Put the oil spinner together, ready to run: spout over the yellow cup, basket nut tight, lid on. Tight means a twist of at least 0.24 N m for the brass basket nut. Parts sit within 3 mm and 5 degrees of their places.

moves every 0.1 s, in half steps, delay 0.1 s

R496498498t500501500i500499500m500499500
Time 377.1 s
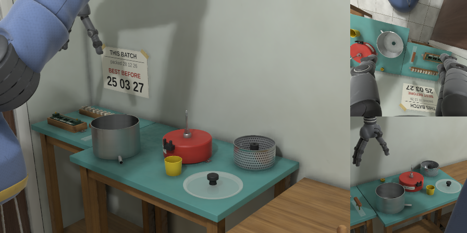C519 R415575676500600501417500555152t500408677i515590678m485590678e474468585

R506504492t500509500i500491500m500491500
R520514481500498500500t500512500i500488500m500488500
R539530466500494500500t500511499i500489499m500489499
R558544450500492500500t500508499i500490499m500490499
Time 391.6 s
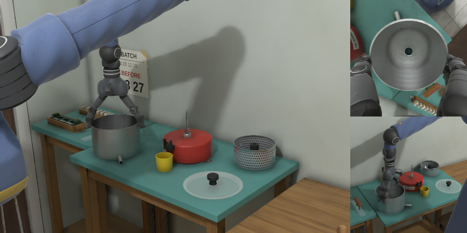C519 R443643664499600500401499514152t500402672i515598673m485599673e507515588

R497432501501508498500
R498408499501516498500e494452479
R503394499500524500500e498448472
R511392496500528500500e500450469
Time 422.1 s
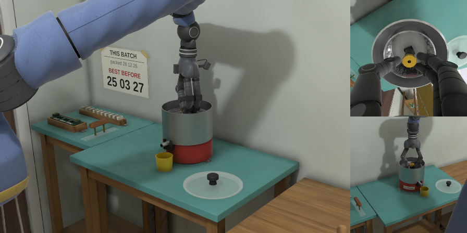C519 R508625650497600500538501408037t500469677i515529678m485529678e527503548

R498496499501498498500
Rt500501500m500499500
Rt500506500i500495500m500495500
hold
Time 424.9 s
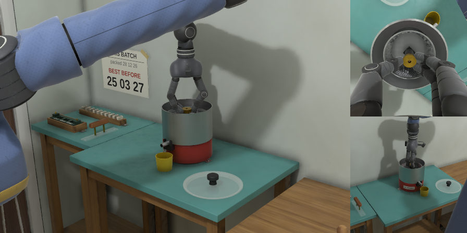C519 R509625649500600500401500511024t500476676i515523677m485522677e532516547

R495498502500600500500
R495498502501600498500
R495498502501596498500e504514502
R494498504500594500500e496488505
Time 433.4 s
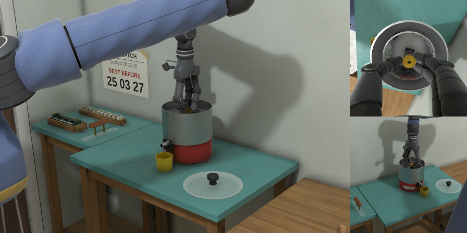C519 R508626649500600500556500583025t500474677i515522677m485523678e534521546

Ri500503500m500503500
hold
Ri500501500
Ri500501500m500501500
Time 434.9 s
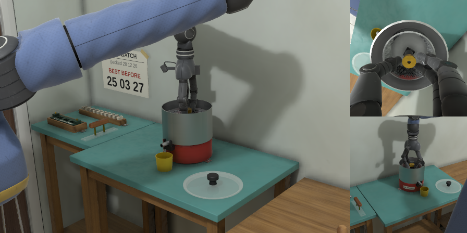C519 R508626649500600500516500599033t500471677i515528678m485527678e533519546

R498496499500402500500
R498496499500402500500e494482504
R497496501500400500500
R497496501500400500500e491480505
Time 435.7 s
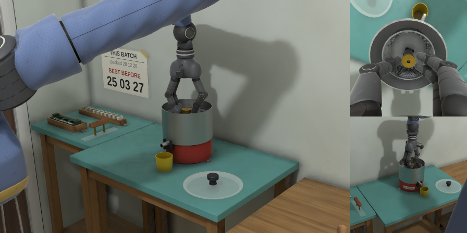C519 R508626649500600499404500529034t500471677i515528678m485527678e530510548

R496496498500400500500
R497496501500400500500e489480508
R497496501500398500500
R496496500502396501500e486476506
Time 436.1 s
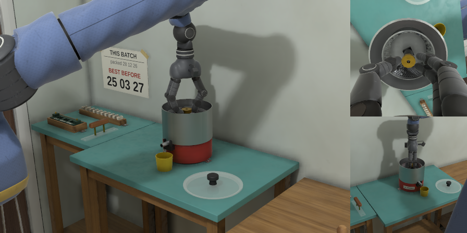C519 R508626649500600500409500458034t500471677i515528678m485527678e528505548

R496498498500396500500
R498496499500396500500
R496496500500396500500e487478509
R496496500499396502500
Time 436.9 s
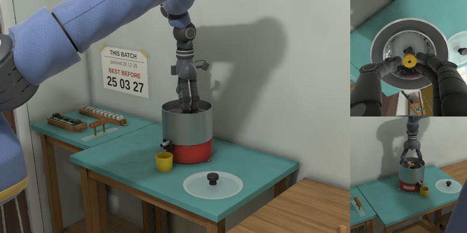C519 R508626650500600500535500406034t500471677i515528678m485527678e521493550

R498498499500396500500
R497496501500396500500t500505500i500497500m500496500
R498496499500396500500i500496500m500495500e476474513
R498496499500400500500t500505500i500496500m500495500
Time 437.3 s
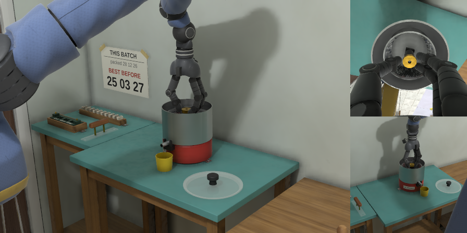C519 R508626649500600500590500456032t500472677i515527678m485527678e517487553

R498496499500434500500t500501500i500496501m500501500
Ri500496500
R498496499502496501500t500502499i500500499m500499500
Rt500507498i500498499m500495499
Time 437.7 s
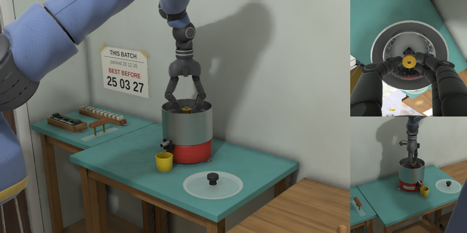C519 R508626649500600500600500503028t500474677i515523678m485525678e513483554

R496496498500504500500t500509497i500497499m500493498
R496496498498538499500e535548492
R498496499498576499500t500509497i500496499m500494498e553570483
R501498498500598500500i500494498m500493498
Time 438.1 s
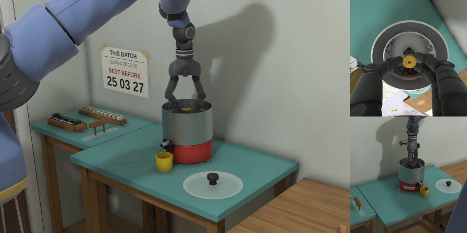C519 R507625649500600500600500493025t500476677i515523678m485524678e516486553

R498498499501604498500t500510497i500493498m500492498
R496498498501604498500t500512496i500493498m500492498e520534496
R496498498498604499500
R496498498498602499500
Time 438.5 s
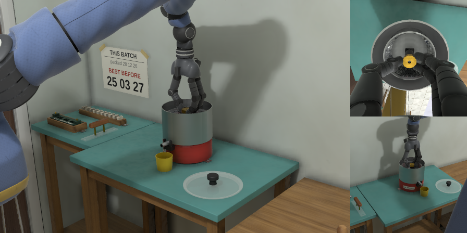C519 R508626650500600501570501429024t500476677i515522678m485523678e523496550

R497498496498602499500e517530497
R497498496501604498500
R496498498501604498500
R496498498498602499500
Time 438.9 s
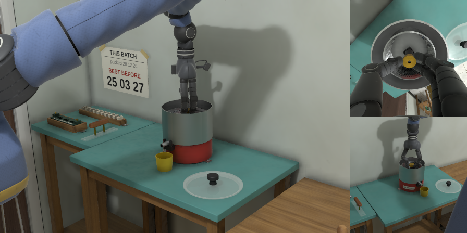C519 R508626650500600500503500400024t500476677i515522678m485522678e526501548

R495498497498604499500e513530502
R495498497498604499500
R495498497500604500500e512528499
R495498497500602500500
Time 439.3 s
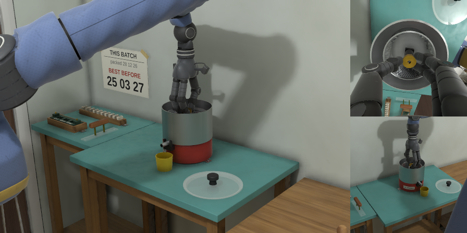C519 R509626649500600500435500424024t500476677i515522678m485522678e529507548

R495498497501602498500
R495498497498602499500e508526502
R494498499498604499500
R494498499498604499500e507524504
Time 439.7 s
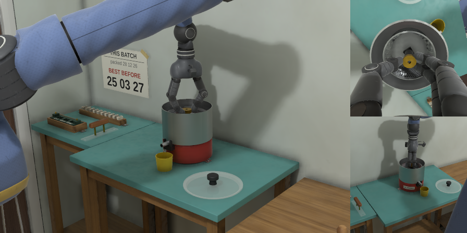C519 R509626649500600500401500488024t500476677i515522678m485523678e531512546

R494498499501602498500
R494498499501602498500e508526502
R494498499500600500500
R496498500500600500500e505520503
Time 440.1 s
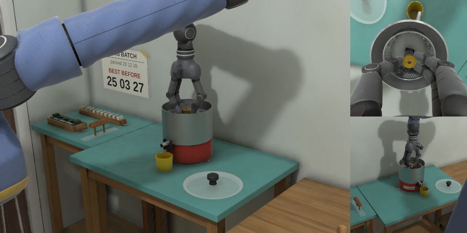C519 R508626649500600500419500558024t500476677i515522678m485523678e533517546

R496498500500600500500
R496498500498598499500
R496498500498596499500e504522506
R496498500501592498500e498500504
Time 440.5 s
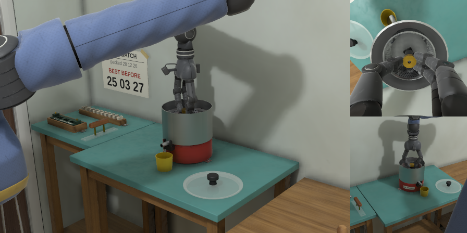C519 R508626649500600500478500597024t500476677i515522678m485523678e534521546

R496498500501592498500t500508497i500495498m500495498e495486502
R497498501500594500500t500502500i500499500m500498500
R497498501500592500500t500499500i500501500m500501500e503514504
R498498499500562500500t500498500i500502500m500502500
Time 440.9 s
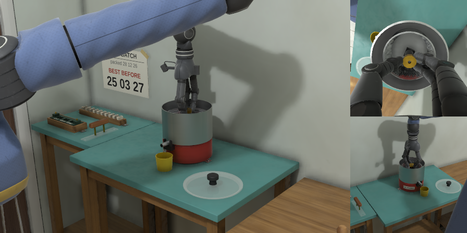C519 R508626649500600500543500590025t500475677i515522678m485523678e534520546

R498498499500526500500t500497500i500504500m500504500
Ri500503500
Rt500498500i500502500
R496496498501494498500
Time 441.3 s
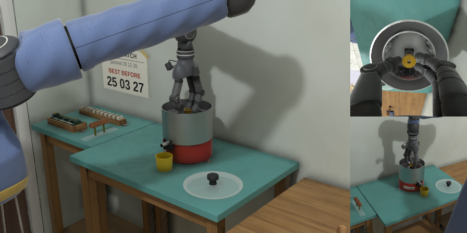C519 R508626649499600500567500575031t500472677i515526678m485526678e534521546

R496496498500462500500i500501500m500501500
R496496498500426500500e495490506
R497498501500404500500
R497496501500400500500e493482505
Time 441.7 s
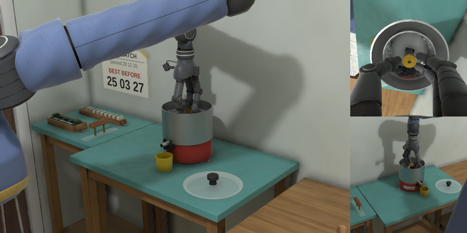C519 R508626649500600500545500589034t500471677i515527678m485527678e534520546

R498496499500400500500
R498496499500400500500e492480503
R497498501500400500500
R497496501500398500500
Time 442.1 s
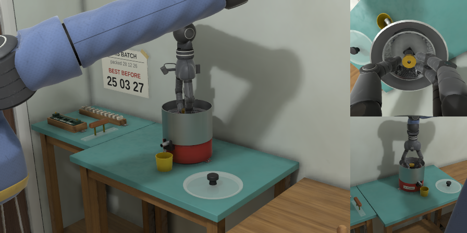C519 R508626649500600500475500597034t500471677i515527678m485528678e532516547

R497496501499398502500e494484504
R497498501499400502500
R497496501502398501500e491480505
R496496498502400501500
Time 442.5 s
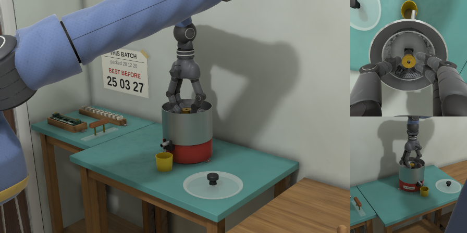C519 R508626649500600500416500555034t500471677i515527678m485528678e531511547

R496496498500398500500e489478504
R497496501500398500500
R496496503500400500500t500501499e487478509
R497496501500400500500
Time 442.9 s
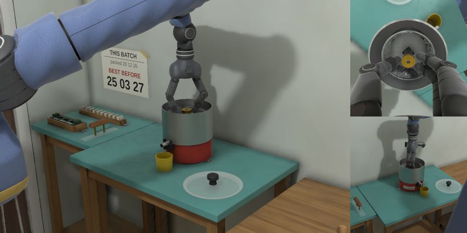C519 R508626649500600500401500484034t500470677i515527678m485528678e528506548

R496496498500400500500e488478507
R496498498502400501500
R497496501502400501500e486474506
R497496501500400500500
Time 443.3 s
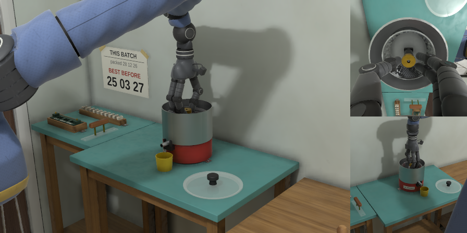C519 R508626649500600500436500423034t500471676i515527678m485528678e526501549

R496496500500400500500
R496498498500400500500
R496498498500398500500e482476509
R496496500500396500500
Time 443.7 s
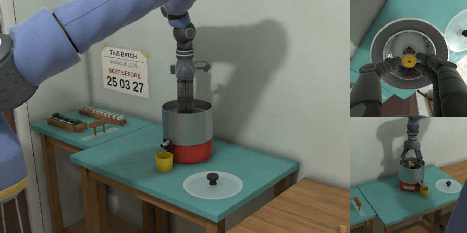C519 R508626650500600500504500400034t500471676i515527678m485528678e522495550

R496494500499394502500
R496496498499394502500e479472512
R498496499502394501500
R496496498502394501500i500499500m500499500
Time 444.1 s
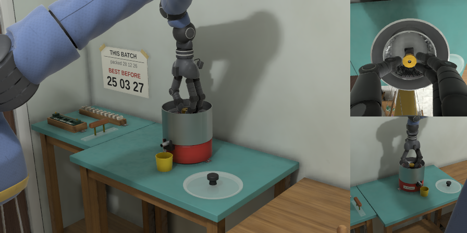C519 R508626649500600500572500430034t500471676i515527678m485528678e517489552

R496496498500394500500t500504500i500495500m500495500e475474515
R498496499500398500500
R498498499500418500500t500504500i500495500m500495500
R498496499500456500500t500499500i500501500m500494500
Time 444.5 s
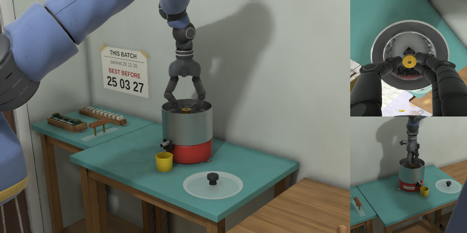C519 R508626649500600500600500498029t500473676i515524678m485524678e512482554

Rt500502499i500499499m500498499
Rt500506498i500496498m500496498
R496498500t500508498i500494499m500495498
R496498500500500500500t500506498i500496499m500496498
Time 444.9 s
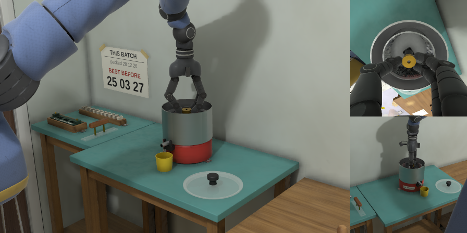C519 R508626649500600500598500518026t500474676i515522677m485522678e511480555

R496496500500504500500t500507498i500496499m500495498
R496498500500538500500e540548486
R497498501500576500500m500494498e557570479
R498498499500598500500t500507498i500494498m500491497
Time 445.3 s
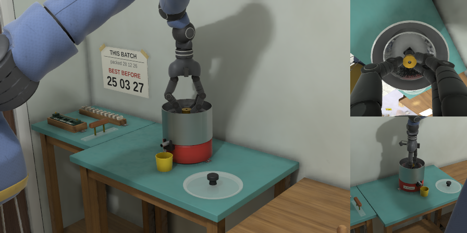C519 R508626649500600500600500500025t500476676i515522678m485524678e513483554

R498496499501604498500t500508497i500493498
R496498500499606497500
R496496500498604499500e521534499
R496496498500602500500
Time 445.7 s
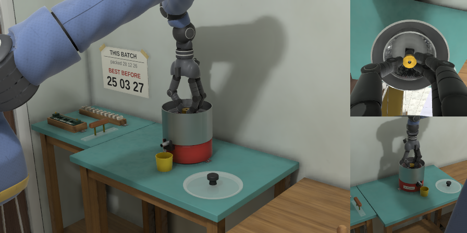C519 R508626650500600500574500433024t500476676i515522677m485523678e521493551

R495498497500604500500t500508498
R495498497500604500500e516534499
R494496499498604499500
R494496499499604497500
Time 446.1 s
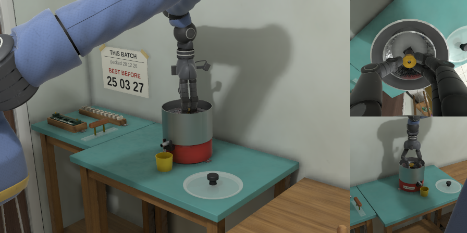C519 R508626650500600500508500400024t500476676i515522677m485522677e525499549

R494498499500602500500
R494498499500604500500e514530498
R494498499500604500500
R493498501498604499500
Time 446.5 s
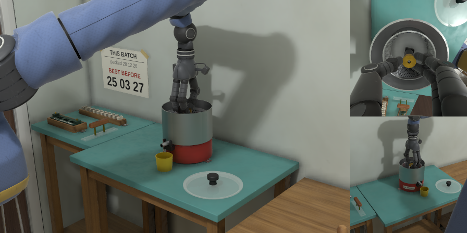C519 R508626649500600500439500421024t500475676i515521677m485522677e528505548

R495498502498602499500e510528503
R495498502500602500500
R495498502501604498500t500509497m500494499
R496498500500604500500e511528501
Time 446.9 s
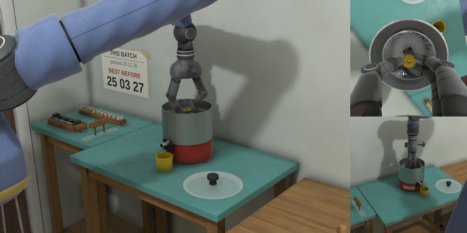C519 R508626649500600500401500483024t500475676i515521677m485521677e530510547

R495498502500604500500
R495498502500602500500
R495498502500600500500e506524501
R496498500500598500500
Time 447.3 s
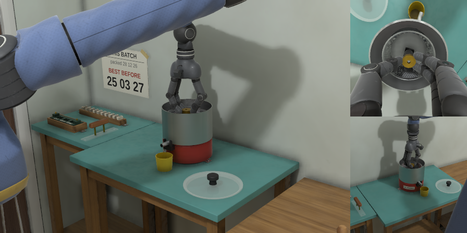C519 R508626649500600500416500554024t500475676i515521677m485521678e532515547

R496498500499598497500
R497498501498598499500e507526504
R496498500500598500500
R496498500501598498500e506522501
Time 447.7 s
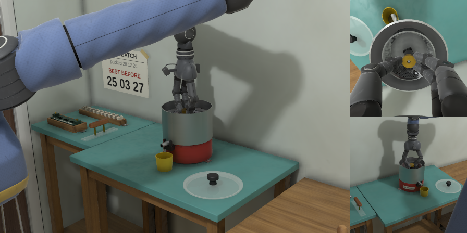C519 R508626649500600500472500596024t500475676i515521677m485521678e533519547

R496498500501596498500
R496498500500592500500i500495499m500495499e497498505
R497498501500592500500t500504498i500498499m500498499e495484502
R496498500501596498500t500499500i500501500m500501500
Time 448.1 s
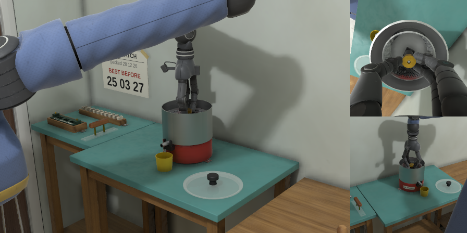C519 R508626649500600500539500592024t500475676i515521677m485521678e534521546

R496498498500580500500t500498500i500502500m500502500
R498498499500544500500t500497500i500503500m500503500
hold
R496496498
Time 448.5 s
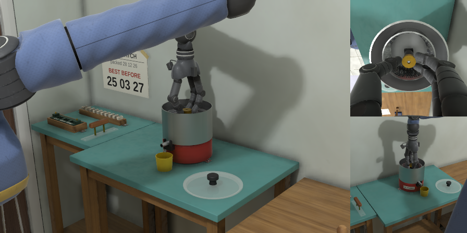C519 R508626649500600500576500565030t500472676i515524678m485524678e534522546

Ri500501500
Rt500501500
R498498499500496500500e497498505
R498498499500464500500e496490503
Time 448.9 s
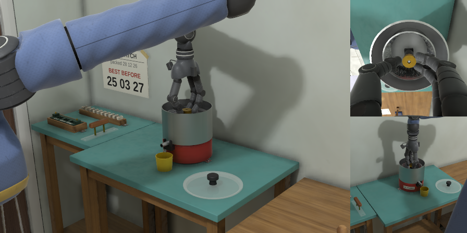C519 R508626649500600500575500566031t500471676i515525678m485525678e534522546

R496496500500424500500
R496496500500402500500i500501500m500502500
R498498499500398500500i500502500e495486502
R498496499499398502500m500502500
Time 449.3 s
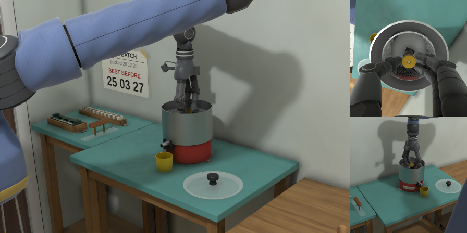C519 R508626649500600500531500595031t500472676i515525678m485526678e533519547

R498496499499398502500e492478503
R497496501502400501500
R497496501502400501500t500499500
R497496501500398500500e493484505
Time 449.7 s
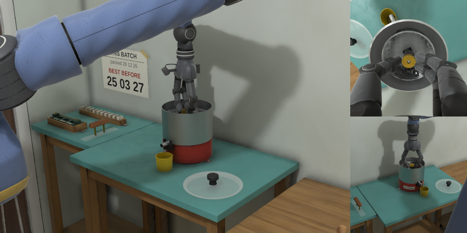C519 R508626649500600500459500591033t500471676i515527678m485527678e532514547

R497498501500398500500
R497496501500398500500e490480506
R498498499500398500500
R498496499500398500500e488478505
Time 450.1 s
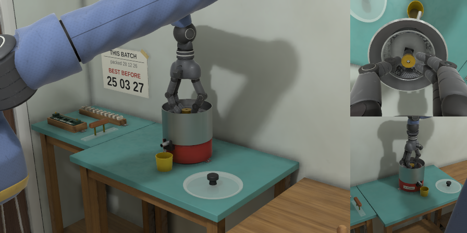C519 R508626649500600500408500540034t500471676i515527678m485527678e530510547

R497496501500398500500
R497496501500398500500e488478507
R496496500500398500500
R496496498500398500500i500501500e488478505
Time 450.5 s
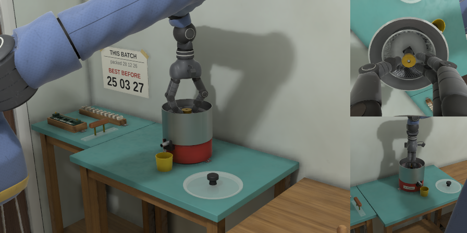C519 R508626650500600500405500468034t500471676i515527678m485527678e527505549

R496498500501398503500
R497496501499398502500e485476508
R497496501500400500500
R496496500500398500500e482472509
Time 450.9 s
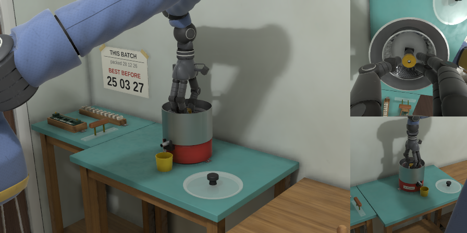C519 R508626650500600500452499412034t500471676i515528678m485527678e525499550

R496496498502398501500
R496496498502398501500
R496498498500398500500e481476511
R496498498500398500500
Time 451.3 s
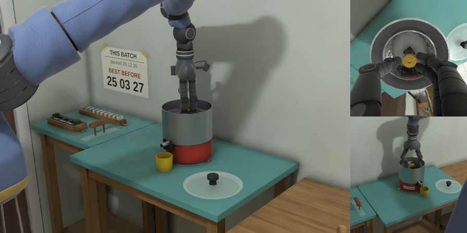C519 R508626650500600500523500403034t500471676i515528678m485527678e521493551

R496498500500398500500e478472514
R497496501500398500500
R498496499500396500500
R497496496499394502500t500504500i500496500m500495500e476474513
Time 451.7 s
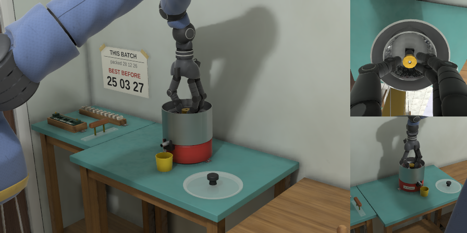C519 R508626650500600500582500443034t500471676i515528678m485527678e516487553

R496496498501398503500
R496496498502412501500t500504500m500495500
R498496499500446500500t500499500i500496500m500500501
R498496499500480500500i500496500m500501500
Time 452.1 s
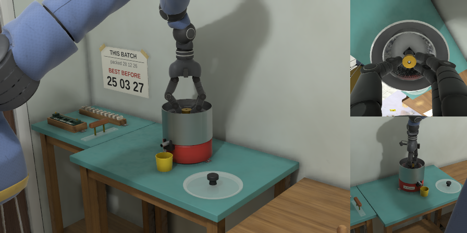C519 R508626649500600500600500508028t500474676i515524678m485524678e511481555

Ri500496500
Rt500501500i500501500m500498499
R496498500500510500500t500508498i500496499m500492498e516522499
R496498500500546500500t500511497i500494498m500490497e548560483
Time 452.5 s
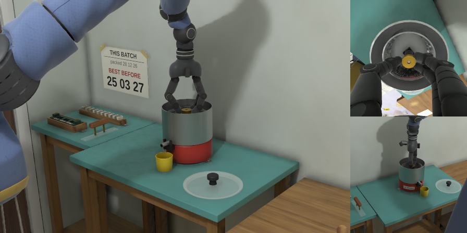C519 R508626649500600500599500511028t500473676i515522678m485524678e510480555

R496498498500584500500t500511496i500492497m500489497e556572481
R498498499501602498500t500512496i500490497m500487496
R496496500499604497500t500515495i500488496m500486496
R494496499498606499500t500517494i500487496m500485495
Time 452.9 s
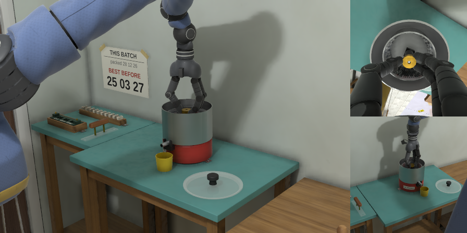C519 R508626650500600501589500455023t500476676i515521677m485522678e519490551

R496496500500606500500t500519493i500485495m500483494
R496496498500604500500t500518492i500484494e520532496
R495498497500604500500
R494498499498604499500i500485494
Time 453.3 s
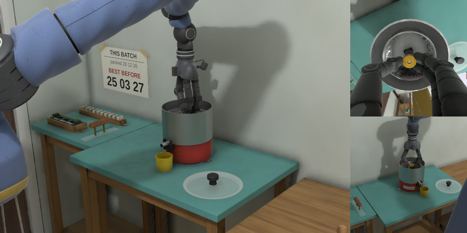C519 R508626650500600500534500406022t500476676i515521677m485522678e523497550

R494496499498606499500e515534501
R494496499501606498500
R493496501501606498500
R493496501500604500500e513530502
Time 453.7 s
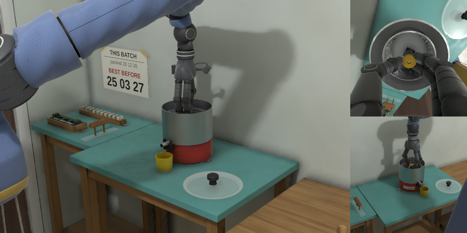C519 R509626649500600500460501408022t500476676i515520677m485521678e527503548

R493496501500604500500
R493496501498600499500
R493496501500600500500e510530503
R495496502500600500500
